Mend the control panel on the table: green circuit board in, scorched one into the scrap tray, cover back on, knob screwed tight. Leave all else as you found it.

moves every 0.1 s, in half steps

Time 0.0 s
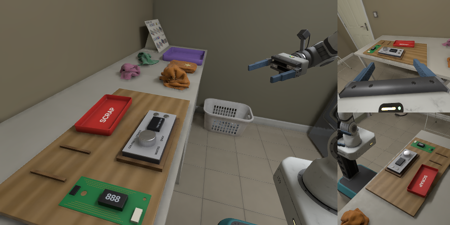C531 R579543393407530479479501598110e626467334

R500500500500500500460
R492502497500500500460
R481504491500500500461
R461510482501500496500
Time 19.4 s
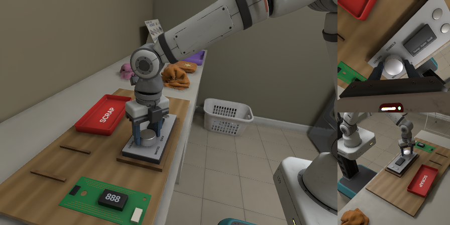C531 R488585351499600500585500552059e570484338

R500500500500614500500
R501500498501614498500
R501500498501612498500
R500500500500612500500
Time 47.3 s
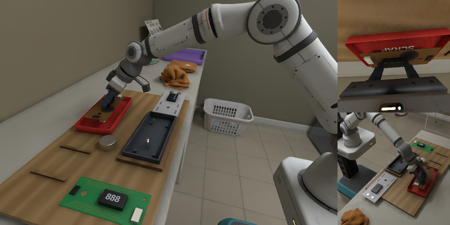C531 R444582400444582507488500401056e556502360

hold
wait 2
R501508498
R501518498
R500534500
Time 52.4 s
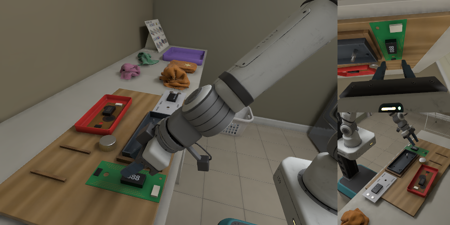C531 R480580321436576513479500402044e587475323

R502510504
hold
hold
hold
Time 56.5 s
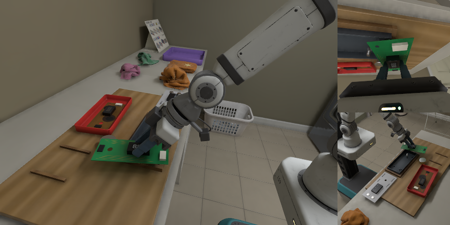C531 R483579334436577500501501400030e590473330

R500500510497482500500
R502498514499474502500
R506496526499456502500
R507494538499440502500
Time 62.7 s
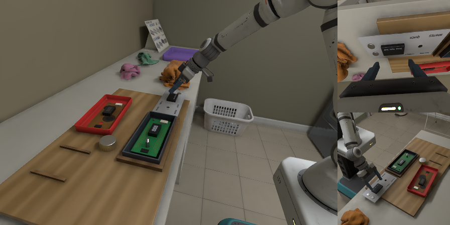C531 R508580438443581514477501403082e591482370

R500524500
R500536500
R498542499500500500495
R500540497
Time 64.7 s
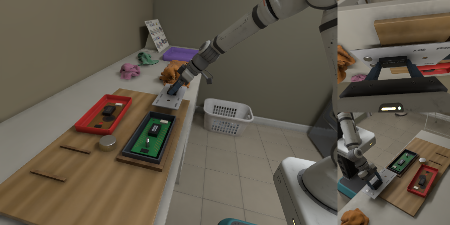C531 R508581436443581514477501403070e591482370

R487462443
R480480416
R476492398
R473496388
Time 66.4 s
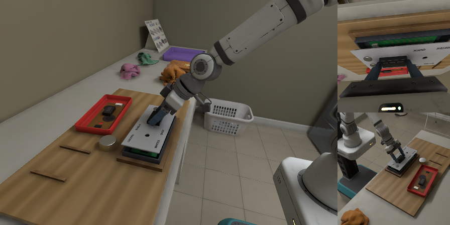C531 R492579373443581514477501403070e593473341

hold
R501502498
R501506498
R500510500
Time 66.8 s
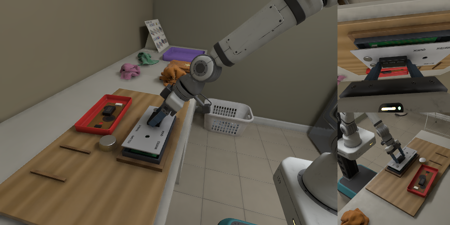C531 R492581373443581514477501403070e592473341

R500512500
R500516500
R500518500
R500518500
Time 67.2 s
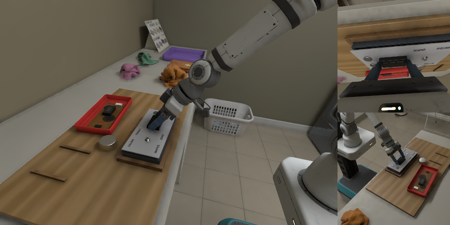C531 R492584373443581514477501403070e590474341

R502514501
hold
hold
hold
R500502500500500500513
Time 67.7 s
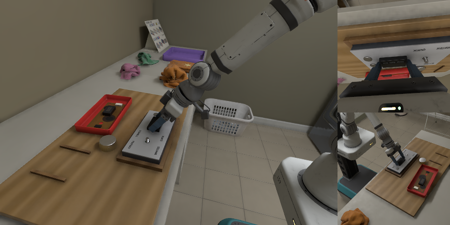C531 R492586373443581514477500403070e589475342

R500500500
hold
R498498499
R500496497
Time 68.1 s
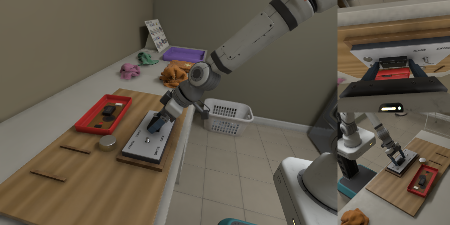C531 R492586373443581514477500403083e589475342

R498486499
R498476499500500500495
R488466493498498499500
R475464484498492496495
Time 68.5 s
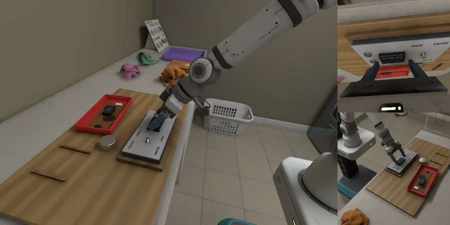C531 R491581372443581513477500403083e591474341

R459476475499470487500
R450492466500448480495
R452502465499432474500
R459504465502424470495
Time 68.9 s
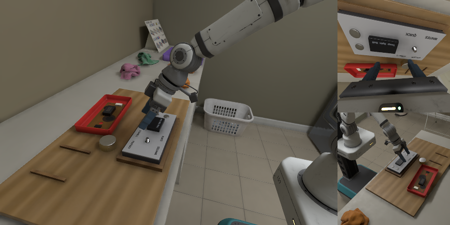C531 R482579366453588496510501401077e584477343

R461502469510420470495
R460504470513418472495
R461504472517416473500
R460502473522414474500
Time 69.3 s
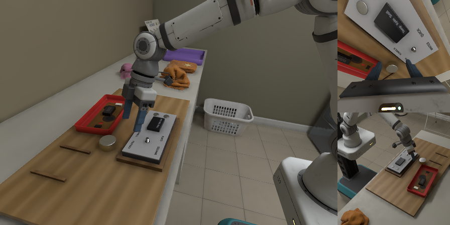C531 R473579360480597485565501424068e567487345

R456500475527414480500
R451502476529418484500
R444508474521440491500
R443518473514464495500
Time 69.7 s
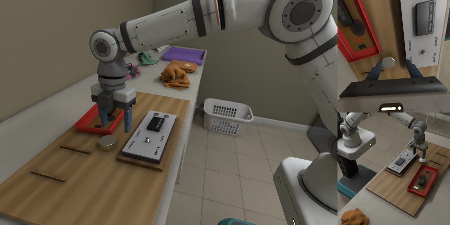C531 R465579355498600497595501468068e553499341

R463524483506484499500
R486524492
R498514499
R500506500
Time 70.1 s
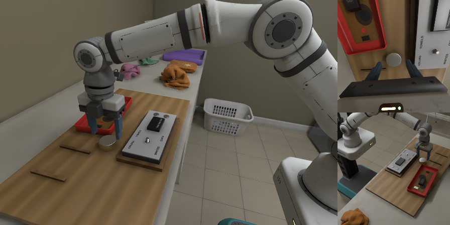C531 R458584352499600500598501478068e548505339

hold
hold
hold
hold
R500510500
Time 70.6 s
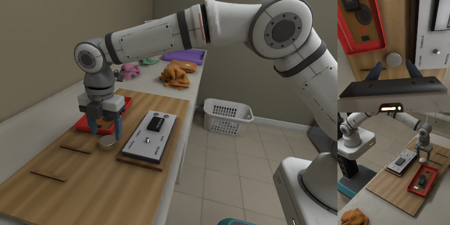C531 R458585352499600500598501478068e548505340

R500520500
R500532500
R500536500
R502534501
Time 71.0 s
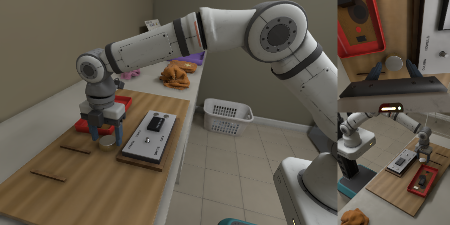C531 R458591352499600500598501478068e547506340

R502526501500500500460
R500516500500500500460
R500506500500500500460
R500500500500500500460
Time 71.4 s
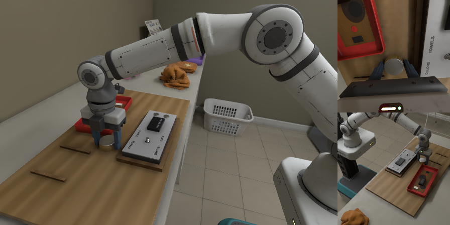C531 R458595352499600500598501478052e546508340

R500498500500500500460
R500500500500500500490
R500500500500500500490
R500498500500500500490
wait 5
R500498500
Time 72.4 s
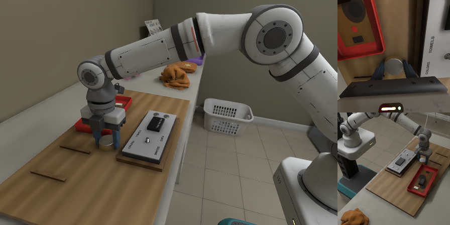C531 R458594352499600500598501478050e546508340

R500488500
R500476500
R506456499
R513444499500496500500
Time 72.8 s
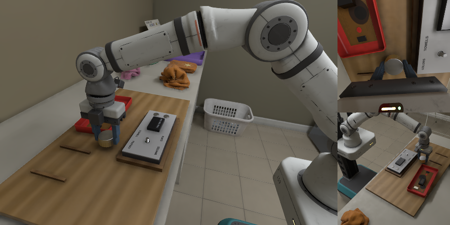C531 R458588352499600500598501478050e547506340

R533450499500476500500
R550466499500450500500
R556478499500424500500
R551486498500408500500
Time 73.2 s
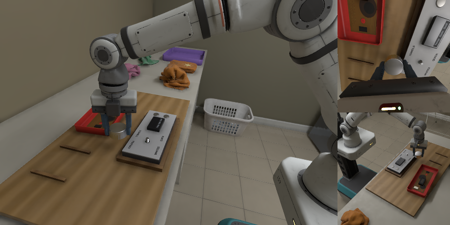C531 R468581352499600500598501520050e555497339

R548490498500402500500
R548492498500400500500
R551490498500400500500
R551490498500406500500
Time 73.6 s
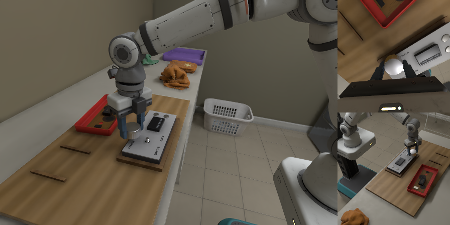C531 R478580351499600500560500580050e563489338

R556492499500428500500
R556498499500454500500
R538506498501478498500
R518512499
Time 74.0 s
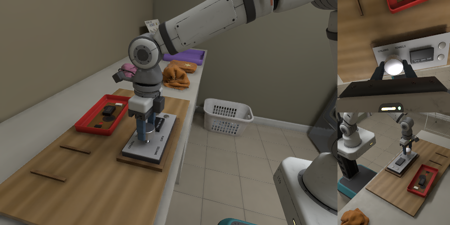C531 R488580351499600501534499594050e571483337

R506510499
R502502501500500500500
hold
hold
R500504500
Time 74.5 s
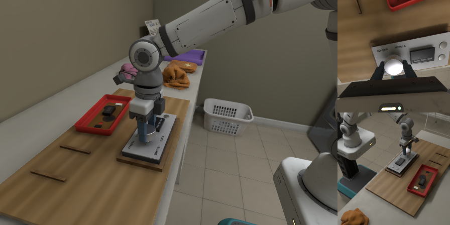C531 R488581351500600501534499594050e571483337

R501508498
R501512498
R501514498
R500514500
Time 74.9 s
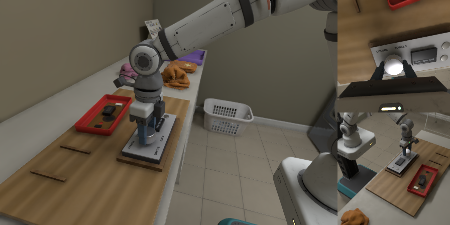C531 R488584351500600501534499594050e570484337

R500514500
hold
R500502500
hold
hold
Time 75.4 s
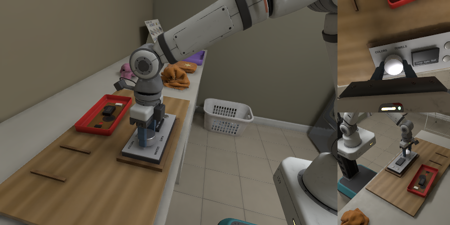C531 R488585351500600501534499594050e570484338

R500502500499528502500
R500502500499558502500
R500502500500586500500
R500502500500604500500
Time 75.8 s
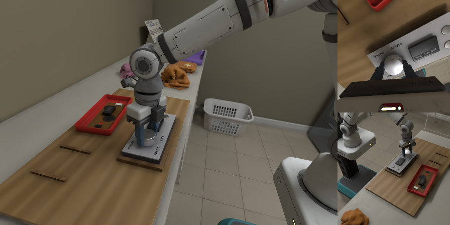C531 R488585351500600501565500576050e570484338

R500502500500612500500
R502502501500614500500
R502502501500616500500
R502502501500616500500
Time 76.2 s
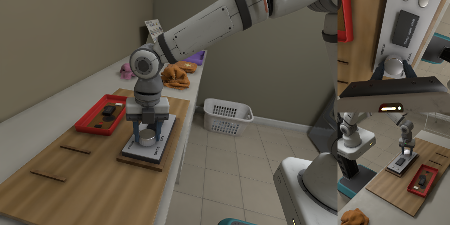C531 R488585351500600500600500504050e570484338

R502502501500614500500
R502502501500614500500
R502502501500616500500
R502502501500616500500
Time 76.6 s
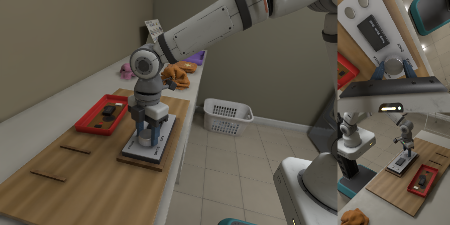C531 R488585351499600500570501429050e570484338

R502502501500614500500
R503502500500614500500
R503502500500616500500
R503502500500616500500
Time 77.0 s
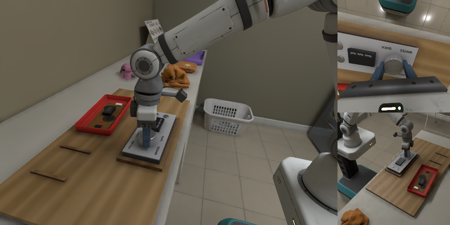C531 R488585351499600500495500400050e570484338

R503502500500614500500
R501502498500614500500
R501502498500616500500
R501502498498616499500
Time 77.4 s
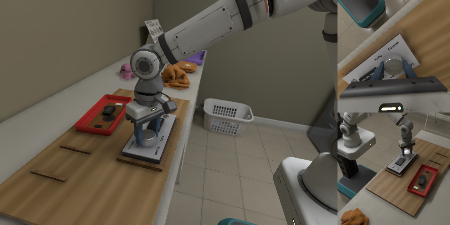C531 R488586351499600501422500437050e570484338

R501502498498614499500
R501502498500614500500
R501502498500614500500
R501502498498616499500
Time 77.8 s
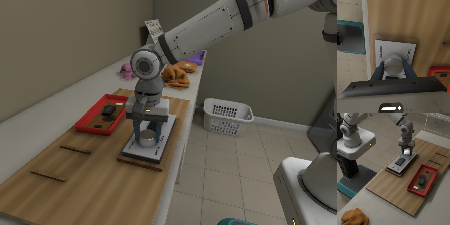C531 R488586351499600501401499514050e570484338

R500502497500616500500
R498502499500614500500
R498502499499614502500
R498502499499612502500
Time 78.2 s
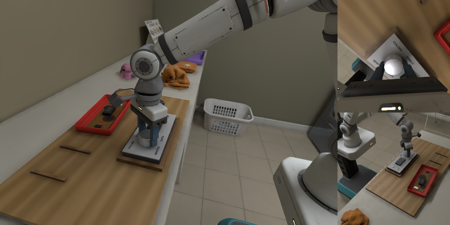C531 R489586351499600501444499583050e570484338

R498502499499596502500
R498502499499570502510
R498502499499516502509
R498502499499460502500
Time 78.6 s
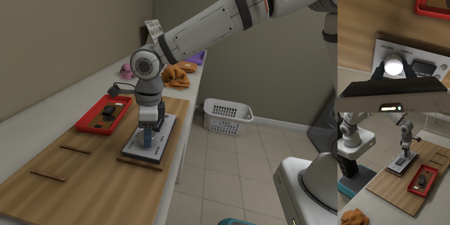C531 R489586351500600501487499599050e570484338

R498502499500418500500
R500500500500398500500
R500498500500388500500
R502498501500386500500
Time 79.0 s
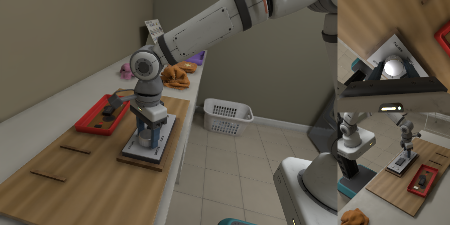C531 R488586351500600501427499568059e570484338

R500498500500386500500
R500500500500386500500
R500500500500386500500
R500500500498388499500
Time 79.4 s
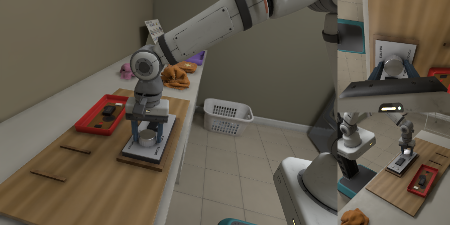C531 R488586351499600501400499492059e570484338

R500500500498388499500
R500500500500386500500
R500500500500386500500
R500498500500386500500
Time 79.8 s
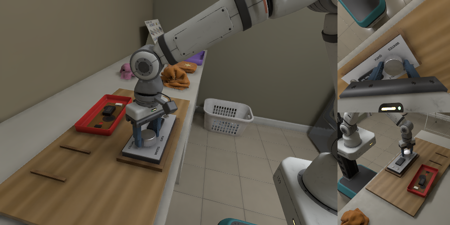C531 R488586351499600501439500421059e570484338

R500500500500386500500
R502500501500386500500
R502500501500388500500
R500500500500388500500
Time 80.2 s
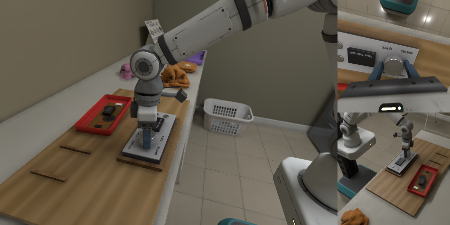C531 R488586351500600500517501401059e570484338

R500498500500386500500
R500498500500386500500
R500500500500386500500
R500500500500386500500
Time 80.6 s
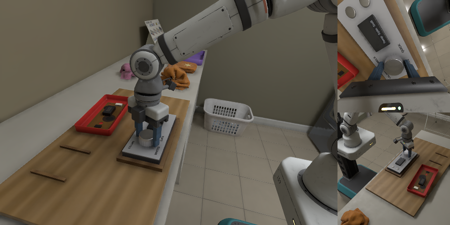C531 R488586351500600501584501446059e570484338

R500500500500386500500
R500500500500388500500
R500500500499388502500
R500500500499386502500
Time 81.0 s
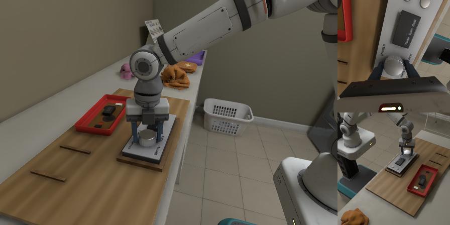C531 R488586351500600500597500526059e570484338

R500498500500386500500
R500498500500390500500
R500500500500404500500
R502500501500426500500
